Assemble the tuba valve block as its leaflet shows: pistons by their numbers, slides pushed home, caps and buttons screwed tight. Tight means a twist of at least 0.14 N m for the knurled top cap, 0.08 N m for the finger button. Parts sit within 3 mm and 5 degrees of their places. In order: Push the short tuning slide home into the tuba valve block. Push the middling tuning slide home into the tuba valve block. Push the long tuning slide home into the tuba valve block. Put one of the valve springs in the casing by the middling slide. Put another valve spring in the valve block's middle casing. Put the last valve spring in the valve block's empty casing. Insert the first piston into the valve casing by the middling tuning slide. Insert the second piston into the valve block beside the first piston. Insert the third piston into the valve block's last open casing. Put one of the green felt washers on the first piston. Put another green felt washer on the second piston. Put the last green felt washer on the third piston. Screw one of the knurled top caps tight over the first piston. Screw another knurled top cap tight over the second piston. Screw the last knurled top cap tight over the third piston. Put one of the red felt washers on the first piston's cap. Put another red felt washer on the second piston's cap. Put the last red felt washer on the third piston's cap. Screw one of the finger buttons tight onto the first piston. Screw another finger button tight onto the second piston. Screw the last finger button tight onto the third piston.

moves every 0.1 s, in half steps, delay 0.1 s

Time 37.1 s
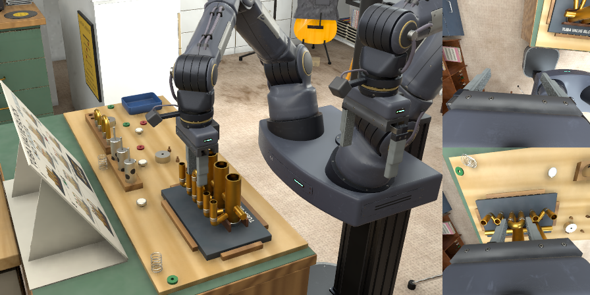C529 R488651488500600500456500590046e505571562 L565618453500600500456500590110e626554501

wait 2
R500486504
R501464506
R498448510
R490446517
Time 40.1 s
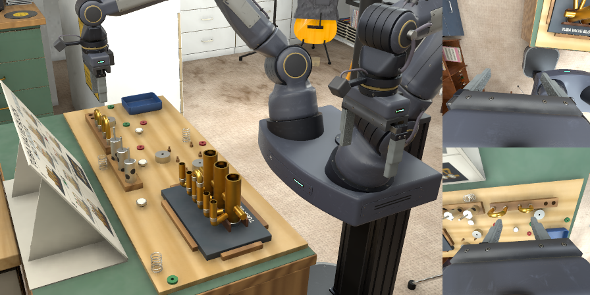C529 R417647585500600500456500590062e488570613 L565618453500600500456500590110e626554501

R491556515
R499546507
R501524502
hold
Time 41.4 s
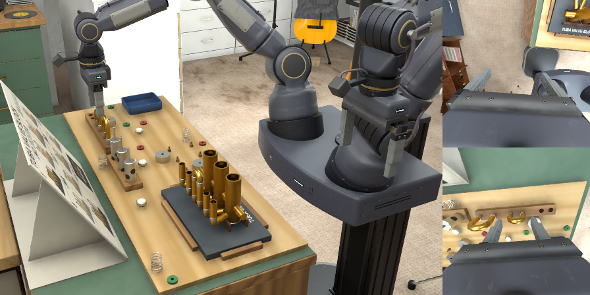C529 R414659589500600500456500590062e484575614 L565618453500600500456500590110e626554501

R503512501
R503524501
R501532502
R501534502
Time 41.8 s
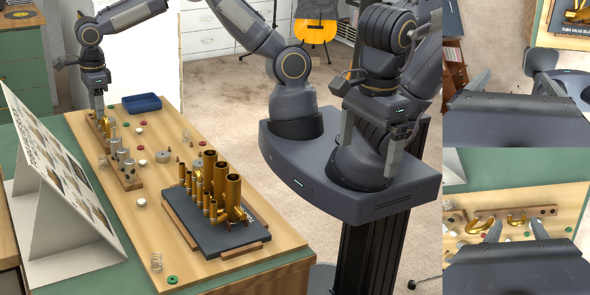C529 R414662589500600500456500590062e483576614 L565618453500600500456500590110e626554501

R501526502
R503516501
R503508501
hold
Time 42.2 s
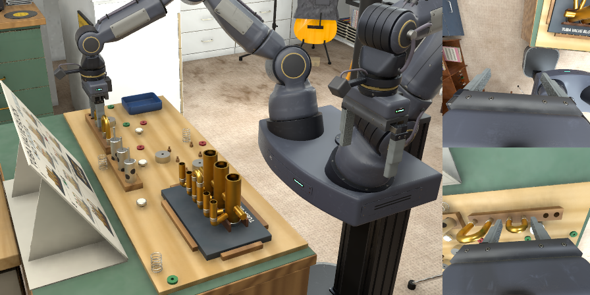C529 R414667589500600500456500590062e482577613 L565618453500600500456500590110e626554501

hold
R503498501500500500460
R502498499500500500460
R502498499500500500460
R500498500500500500460
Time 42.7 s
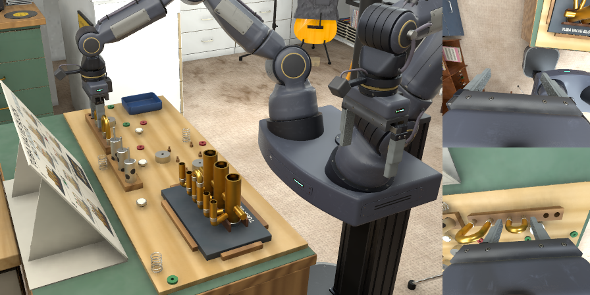C529 R414668589500600500456500590054e482578613 L565618453500600500456500590110e626554501

R503498501500500500490
R503498501500500500490
R503498501500500500490
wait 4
R502482499
R502462499
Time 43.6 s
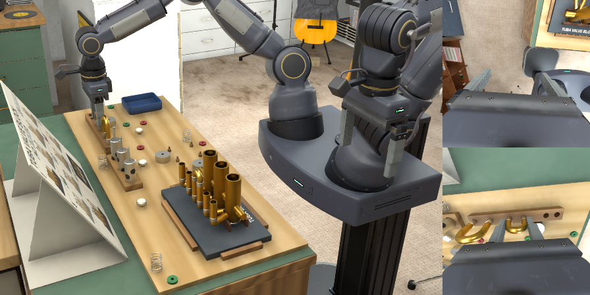C529 R414668589500600500456500590045e482578613 L565618453500600500456500590110e626554501

R504440498
R506426495
R510408487
R516396477
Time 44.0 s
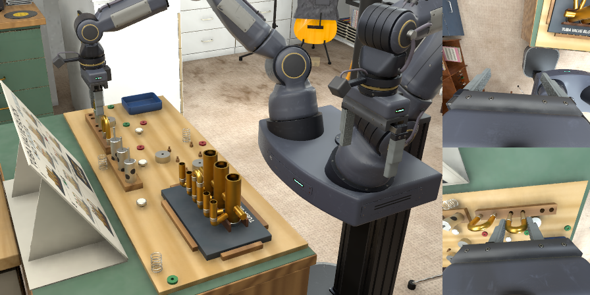C529 R414657588500600500456500590045e485574613 L565618453500600500456500590110e626554501

R526406469
R534428458
R546456440
R557476422
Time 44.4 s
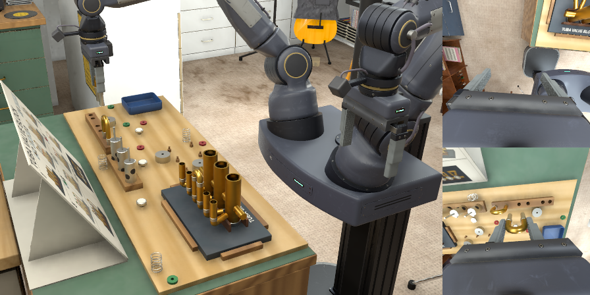C529 R419638582500600500456500590045e491568612 L565618453500600500456500590110e626554501

R565486410
R568488406
R568490408
R568492408e514490476
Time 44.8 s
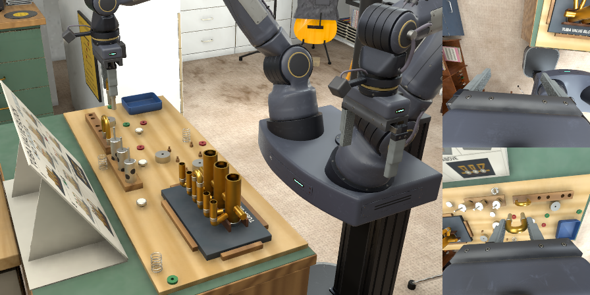C529 R431635564500600500456500590045e496563607 L565618453500600500456500590110e626554501

R570492407
R570490407
R569490405
R567492409
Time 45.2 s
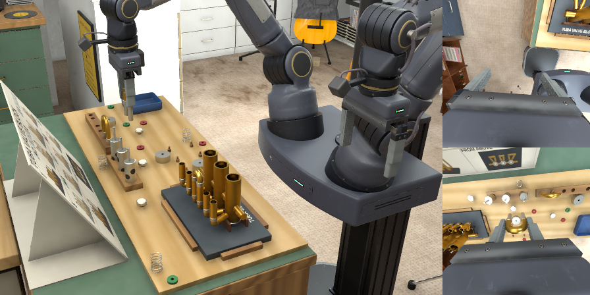C529 R445633544500600500456500590045e499561600 L565618453500600500456500590110e626554501

R567492409
R568490408
R568490408
R567492409
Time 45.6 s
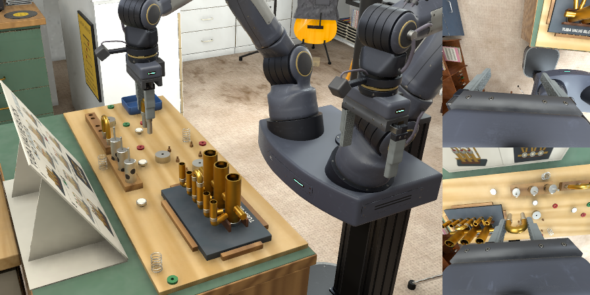C529 R459631525500600500456500590045e501561590 L565618453500600500456500590110e626554501

R567492411
R567492411
R567490411
R568490408
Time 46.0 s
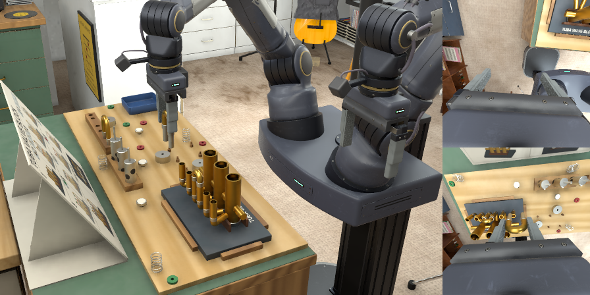C529 R473630505500600500456500590045e504563577 L565618453500600500456500590110e626554501

R568492408
R566494411
R559502421
R549516434
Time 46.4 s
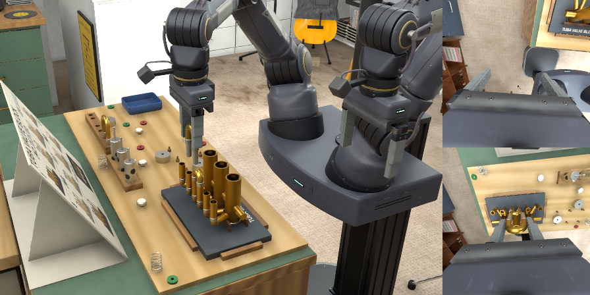C529 R487628485500600501456499590045e509569561 L565618453500600500456500590110e626554501

R533538457
R522556475
R509552490
R505538496
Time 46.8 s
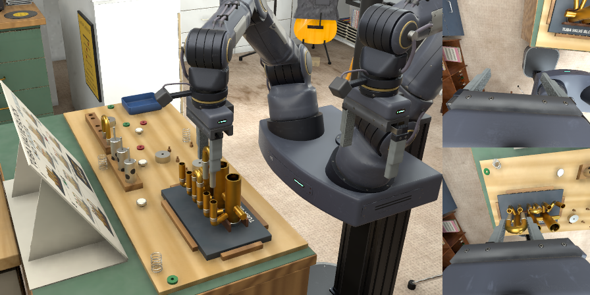C529 R495636475500600501456499590045e513575551 L565618453500600500456500590110e626554501

R503520501
R502506504
hold
hold
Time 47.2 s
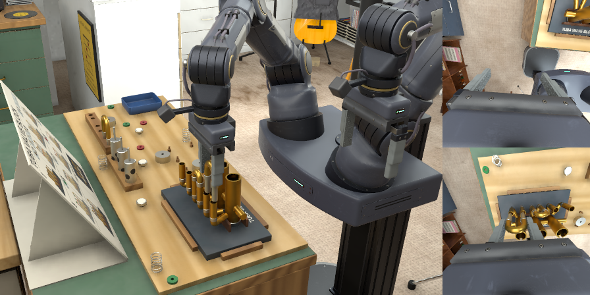C529 R496641474500600500456500590045e512576550 L565618453500600500456500590110e626554501

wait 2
R500498504
hold
R500498504
hold
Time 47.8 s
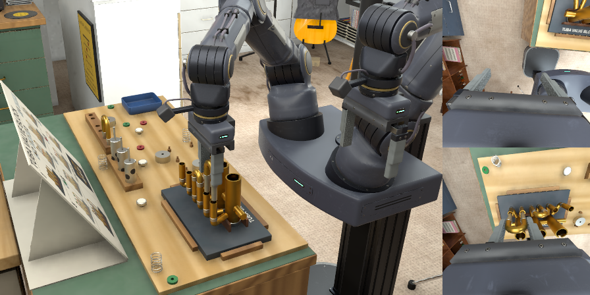C529 R496641474500600500456500590045e512576550 L565618453500600500456500590110e626554501

hold
R502500504
R499502503
R499504503
R501506502
R502504504
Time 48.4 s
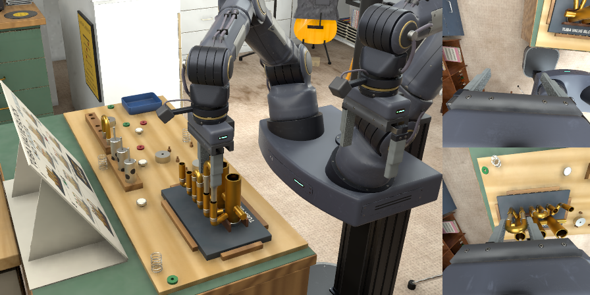C529 R495642474500600500456500590045e512576550 L565618453500600500456500590110e626554501

R502504504
R502506504
R502508504
R502506504
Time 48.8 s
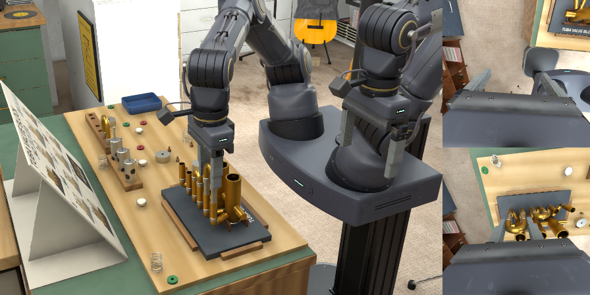C529 R495643474500600500456500590045e512576551 L565618453500600500456500590110e626554501

Re491506500
hold
hold
hold
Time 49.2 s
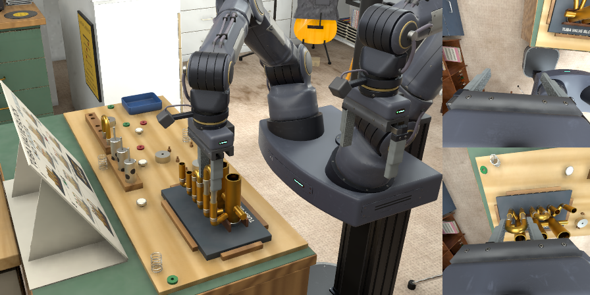C529 R495644474500600500456500590045e511577551 L565618453500600500456500590110e626554501

R501510502
R502522504
R502526504
R502524504
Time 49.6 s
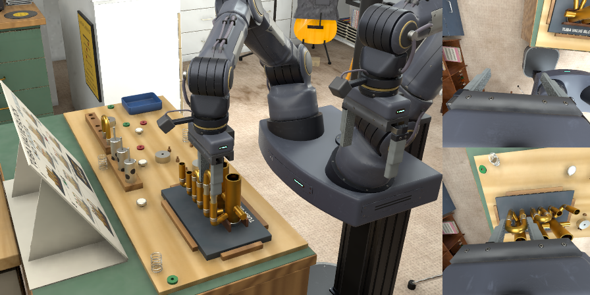C529 R495648474500600500456500590045e510578550 L565618453500600500456500590110e626554501

R502522504
R502522504
R502522504
R502528504
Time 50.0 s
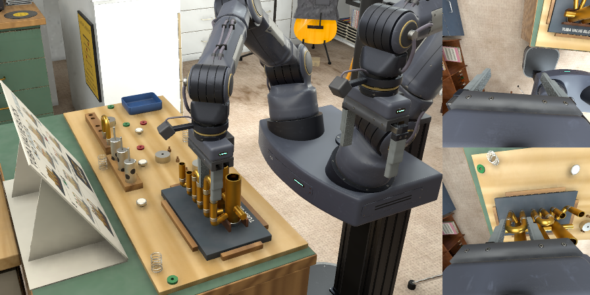C529 R495650474500600499456500590045e510578550 L565618453500600500456500590110e626554501

R502528504
R502526504
R502516504
R502504504
R502498504
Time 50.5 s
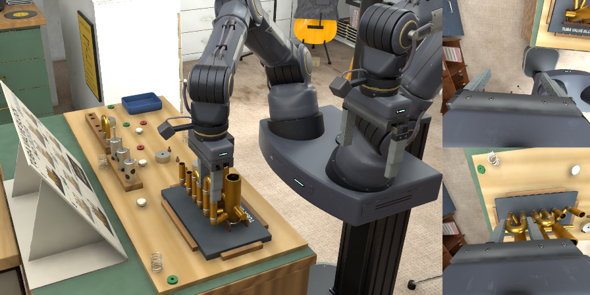C529 R495651474499600499456500590045e510578550 L565618453500600500456500590110e626554501

R502496504
R502494504
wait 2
R502494504500500500510
hold
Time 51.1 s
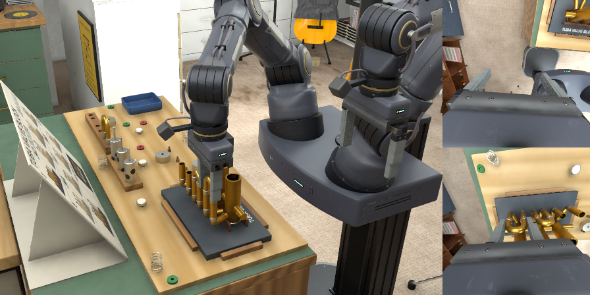C529 R495651474500600500456500590045e510578550 L565618453500600500456500590110e626554501

hold
hold
R502496504
R501482502
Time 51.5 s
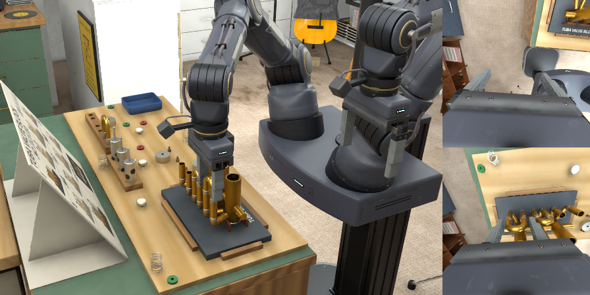C529 R495650474500600500456500590055e510578550 L565618453500600500456500590110e626554501

R499460503
R497438508
R494430516
R481444531
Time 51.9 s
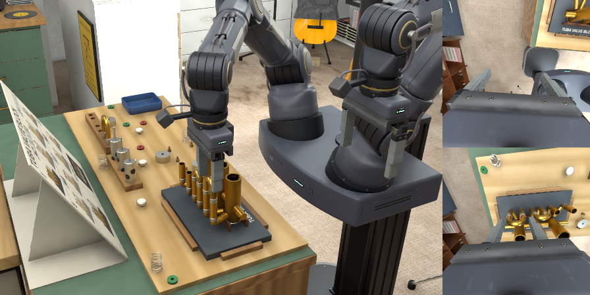C529 R495643474500600500456500590055e511576551 L565618453500600500456500590110e626554501

R465470549500500500514
R449492571
R439504584
R434508593
